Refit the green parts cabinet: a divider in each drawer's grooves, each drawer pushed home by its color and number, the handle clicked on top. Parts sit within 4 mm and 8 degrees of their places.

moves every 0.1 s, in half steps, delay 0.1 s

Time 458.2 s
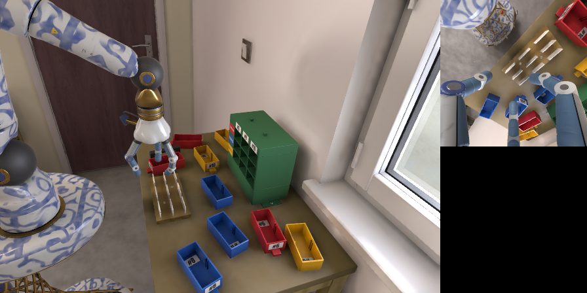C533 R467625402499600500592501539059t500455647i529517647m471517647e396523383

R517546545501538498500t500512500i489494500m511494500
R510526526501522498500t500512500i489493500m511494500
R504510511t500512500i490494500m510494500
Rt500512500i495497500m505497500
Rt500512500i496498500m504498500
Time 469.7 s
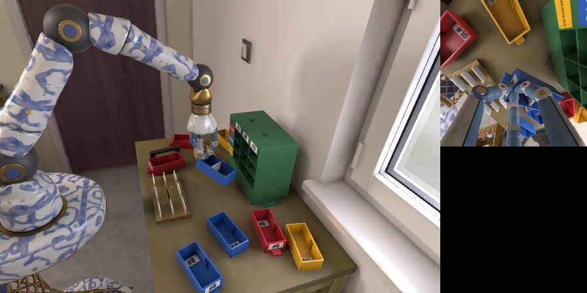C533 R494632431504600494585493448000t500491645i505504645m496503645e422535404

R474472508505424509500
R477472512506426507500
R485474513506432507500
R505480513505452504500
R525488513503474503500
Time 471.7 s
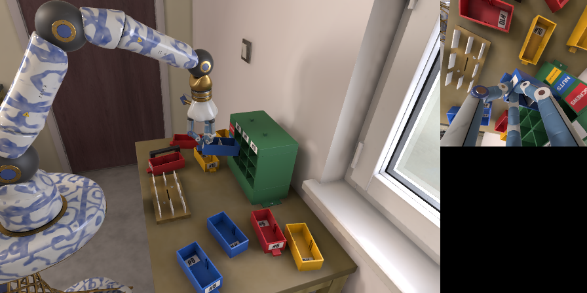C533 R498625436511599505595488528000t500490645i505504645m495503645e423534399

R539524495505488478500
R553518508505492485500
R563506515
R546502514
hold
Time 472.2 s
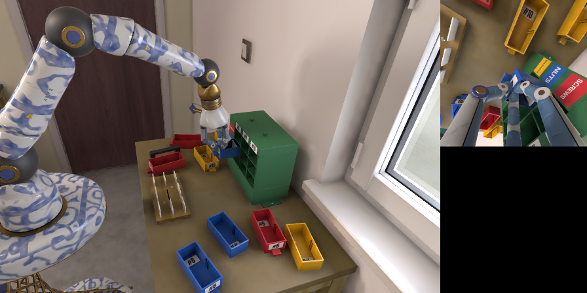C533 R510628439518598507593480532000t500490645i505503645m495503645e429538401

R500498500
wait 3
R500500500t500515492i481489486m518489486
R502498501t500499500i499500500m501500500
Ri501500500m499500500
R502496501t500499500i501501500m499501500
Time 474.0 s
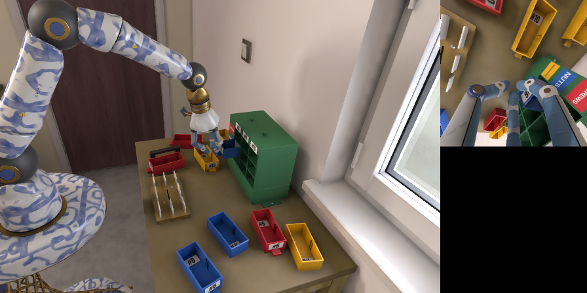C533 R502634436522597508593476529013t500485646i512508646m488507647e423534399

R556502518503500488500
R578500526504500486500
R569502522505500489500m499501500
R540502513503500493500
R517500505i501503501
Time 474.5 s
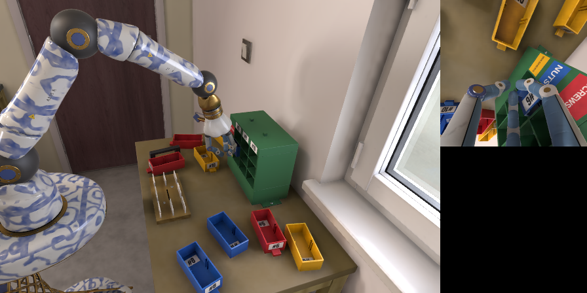C533 R515635440530595511590468529013t500485646i513506646m487507646e430539402

Rm500502501
R504500502501500498500i501506502
R502500501m500505501
Ri501508502m500505501
R500500500t500498500i503510502m498507501
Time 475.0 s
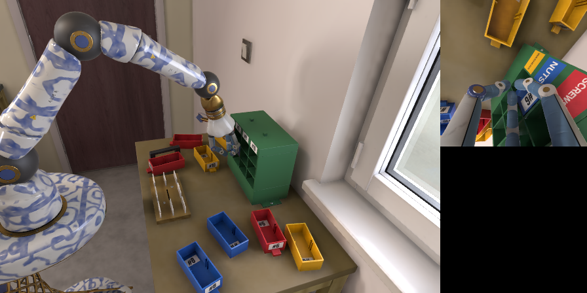C533 R516634440531594511590467529012t500485646i512504646m487505646e430539402

R481496494i504510502
R459492484i504510502m497507501
R432494470498500505500i504507502m498503501
R416500457495500511500i500498500m500498500
R409510449495500517500i499495499
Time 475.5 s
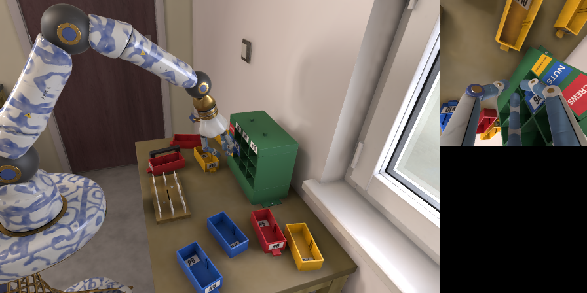C533 R504634435529595510591470529022t500483646i516514648m484512647e422533398

R406516446494500519500m501497499
R405516443494500519500
R405516443493500521500
R405518443493500521500
R407518444493500521500
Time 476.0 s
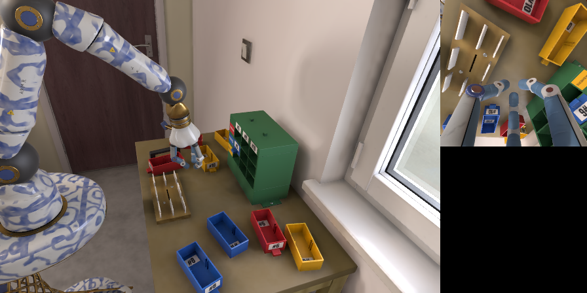C533 R481638422515599506594484530018t500483646i515509647m485509646e410527391

R410520445494500519500
R418526449494500519500
R442540464496500514500
R469552482497500507500
R488550493
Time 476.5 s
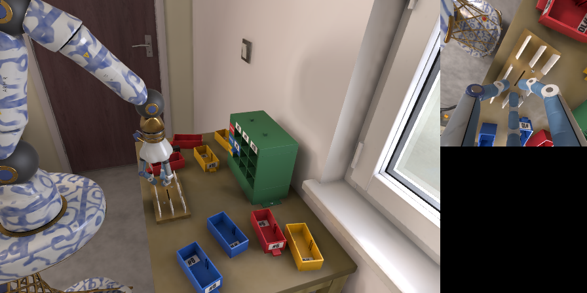C533 R462646410501600502595498531018t500483646i515509647m485509646e407526389

R496536498499500502500
R498520499
R500508500
hold
hold
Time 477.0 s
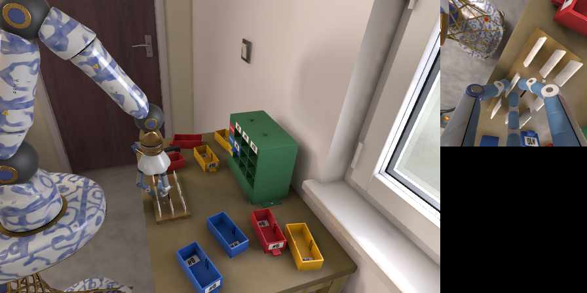C533 R461653409500600501595499531018t500483646i515509647m485509646e411527390

R498500499t500502500i498498500m502499500
R498502499t500504500i496497500m504498500
Ri496497500
R500502500t500504500i495497500m504497500
Rt500504500i495497500m504497500
R500496500t500504500i495498500m504497500
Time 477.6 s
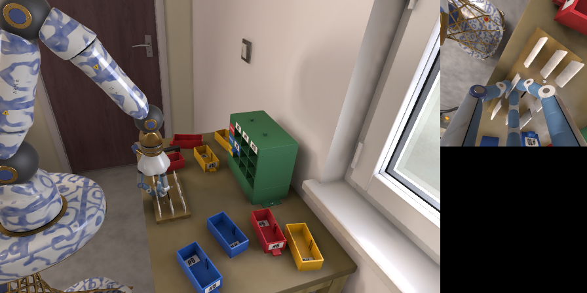C533 R460653409500600501595499531007t500488646i510506647m490506647e411527390

R500476500t500499500i497498500m504497500
R500456500501498498500i500500499m505497500
R505434509501490498500t500504498i495496497m504497497
R516424524501478498500t500512495i489493493m510494493
R531448549499456497500t500516492i482489488m516491487
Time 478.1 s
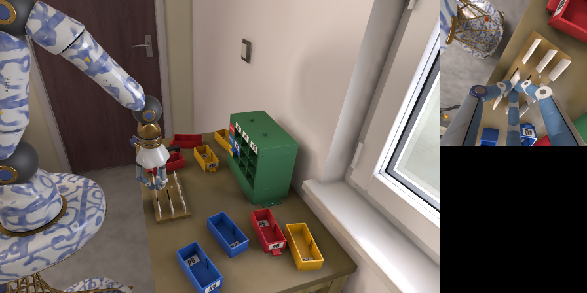C533 R462640411502600502593498538002t500489646i507504646m494504646e403524387

R546478570498438495500t500516492i482489487m517490487
R553498582498428495500t500514492i482489487
R553500582499426493500t500514492
R553502582499426493500
R553502584497426492500
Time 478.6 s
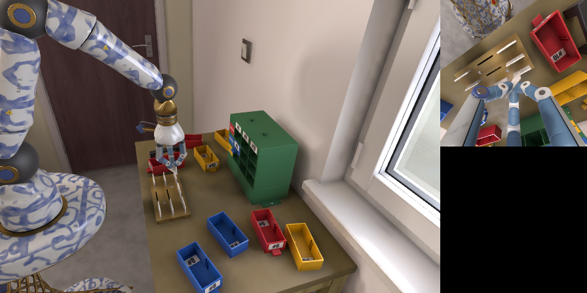C533 R475638432505600502553496585000t500490646i506504646m495504645e414529394

R553502582497426492500
R553500582497428492500
R553500582495428491500
R552502582495428491500
R550504576495432491500
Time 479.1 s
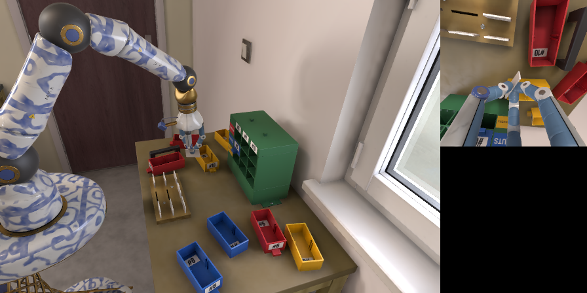C533 R489638454510599502488499599000t500490646i505504646m495504645e429539403

R544510565495440491500
R527520543498462495500
R512526518499484497500
R503520503501496498500
R502510501
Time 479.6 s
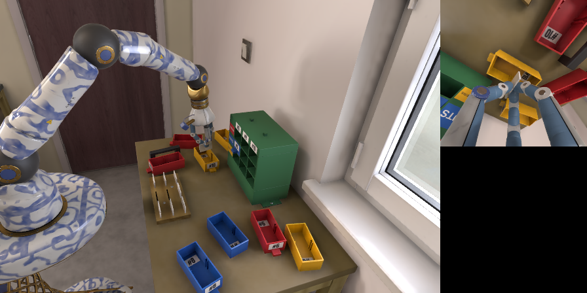C533 R496643463513599503459503591000t500490646i505504646m495504645e436546409

hold
hold
hold
R498502499500498500500
R497504501499496502500
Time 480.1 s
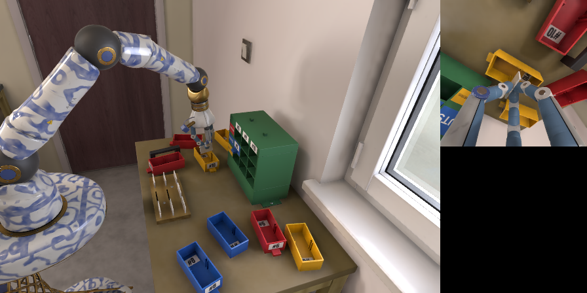C533 R496643463513599503459503591000t500490646i505504646m495504645e436546408

R499508502
R500510500
R498508499
R495508498
R500512500496500509500
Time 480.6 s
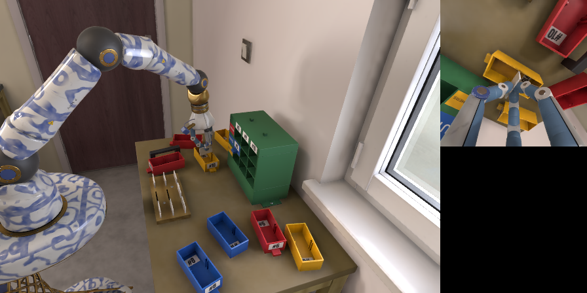C533 R495646463512599503458503591000t500490646i505504646m495504645e436547409

R505518502495500517500
R510530502498500519500
R506536501506500516500
R503534499518498514500
R503526497525500513500
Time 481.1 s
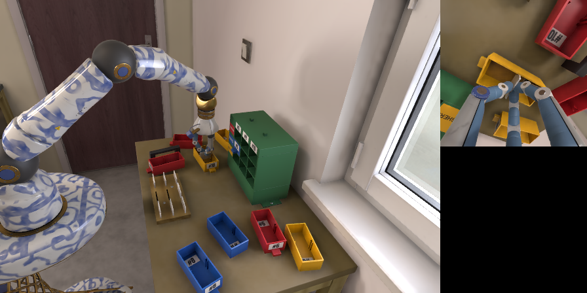C533 R496653464496600508457491590000t500491646i505504646m495504645e445555408

R502514496518500508500
hold
hold
R499502502t500510495i487491491m513492491
R499500502t500504498i495497497m504497497
Rt500499500i501500500m499500500
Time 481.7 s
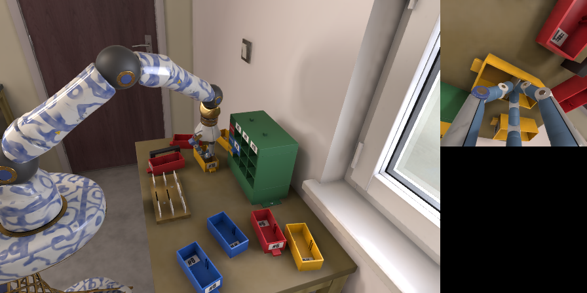C533 R496654464494599514458485589002t500490646i506505646m493505646e447556404

R500498500t500499500i501501500m499501500
R500490500t500498500i502501500m499501500
R500480500t500498500m498501500
R499470497t500495500i506503500m495503500
R503464493t500495500i506502500m494502500
R513474471497502501500t500497500i506502500
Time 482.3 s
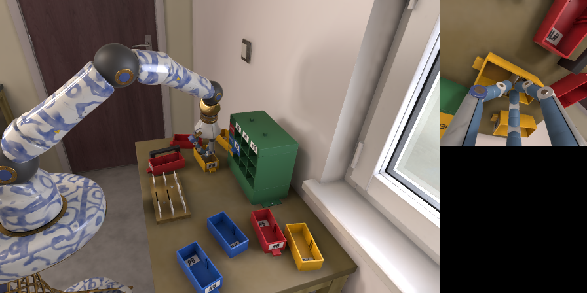C533 R497648463494599514458485589012t500484646i511508646m489508646e445553403

R522490449
R528504440498502499500m498501500
R523512447498502499500
R514514469
R506512487
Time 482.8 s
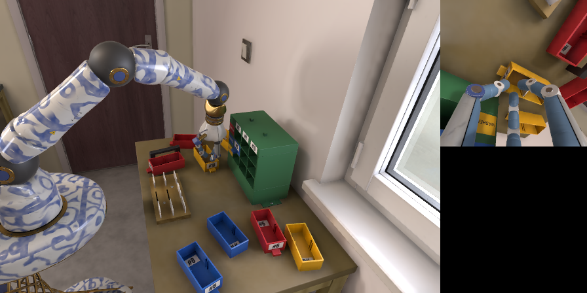C533 R502649451494599512460486590017t500483646i514509646m486509646e447553398

R501508498498500499500
hold
hold
hold
R500510500t500504500i497498500m503498500
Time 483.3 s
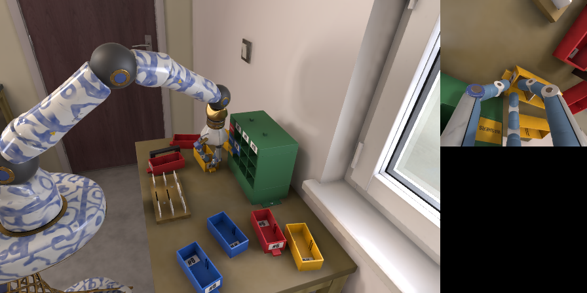C533 R502650450495599512459487591017t500484646i514509646m486509646e447553398

R500520500497500501500
R501520498t500504500
R500512500t500504500i497498500m503498500
Rt500504501i497498501m503498501
R500504500t500504501
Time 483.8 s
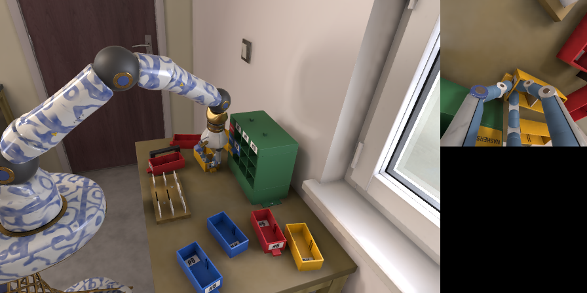C533 R502654450494599510460488591006t500489647i509506647m491506646e448555399

R500502500t500499500i497497501m503497501
R500494500i501499500m504496500
R500472500m505496499
R499446497500502500500t500510496i491494494m508495494
R497424481499514502500t500522489i477487484m521487483
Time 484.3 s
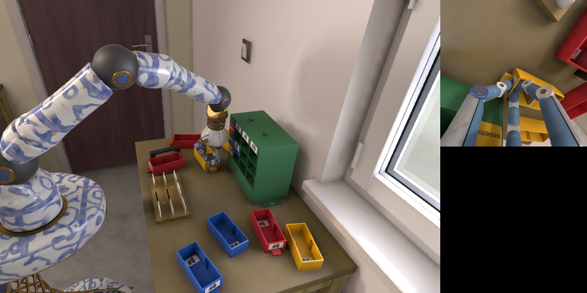C533 R502648450494599510460488591003t500488647i509505647m494504647e446553398

R496420463497528501500t500531480i466481470m531481469
R493444440495548502500t500531478i466479466m533479466
R491476422492566503500
R491494411489574504500m532480467
R490496408490576502500
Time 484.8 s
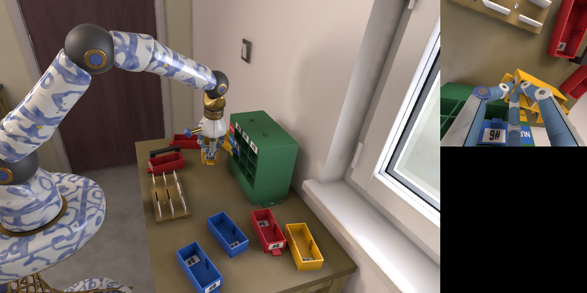C533 R500637431497600507513494599000t500492646i505505645m495504645e437542392

R491496411493576501500
R491494415493576501500
R493494416493576501500
R491494420495574502500
R495494421496572500500
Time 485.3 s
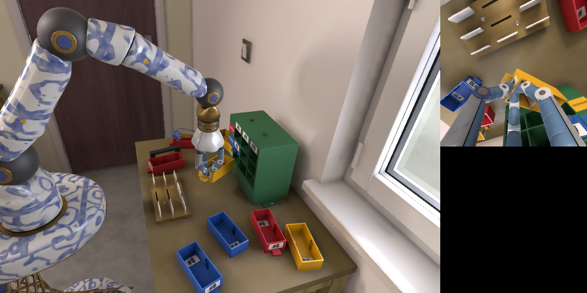C533 R498636411500600503568498573000t500492646i505505645m495504645e429535388

R502492431496568500500
R518494458498548499500
R531496485498526499500
R527500499498512499500
R513500501
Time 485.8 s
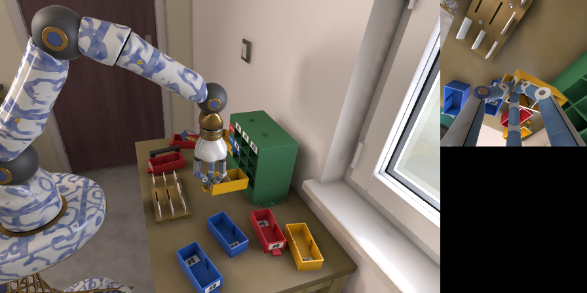C533 R503635401501600501591499542000t500492646i505505645m495504645e429536387

hold
R502498501
hold
hold
R504500502498498504500
